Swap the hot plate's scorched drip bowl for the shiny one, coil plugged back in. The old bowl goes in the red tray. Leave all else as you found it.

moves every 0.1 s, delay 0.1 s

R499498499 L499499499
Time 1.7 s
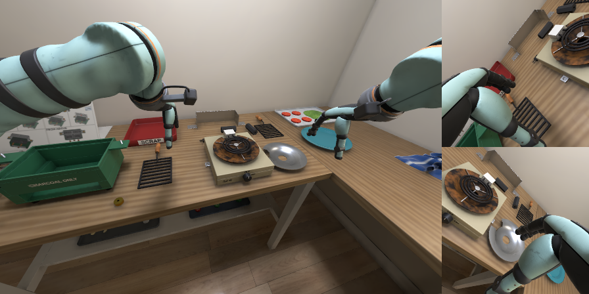C536 R565552325500600500488500599081t513490603i518589604m503590605e622519252 L469552331500600500512500401081t513510603i518411604m503410605e406528278 E493524

B503500496
B510502485
L500499500 B521503470
B530504456
B538504444
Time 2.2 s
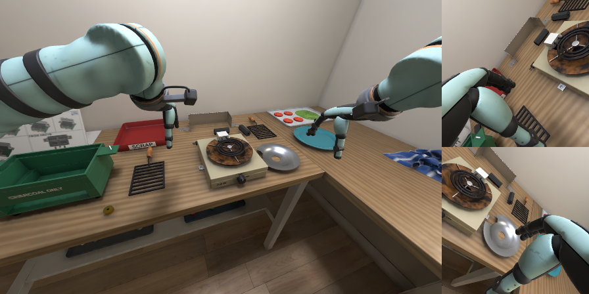C536 R564552326500600500488500599081t513490603i518589604m503590605e622519254 L469552332500600500512500401081t513510603i518411604m503410605e406529280 E493524

B544504436
B548505430
B549505429
B548505431
B544504436
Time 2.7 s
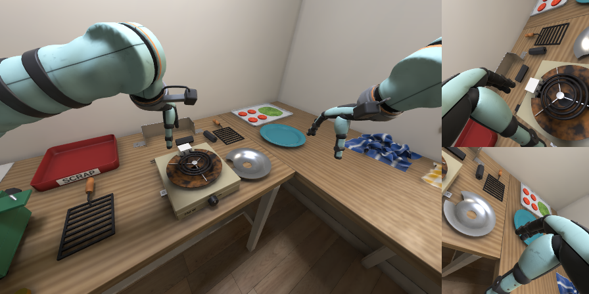C536 R565552325500600500488500599081t513490603i518589604m503590605e622519252 L469552331500600500512500401081t513510603i518411604m503410605e405528273 E493524

B538504444
B530503455
B521502469
R500497495 B511501484
hold
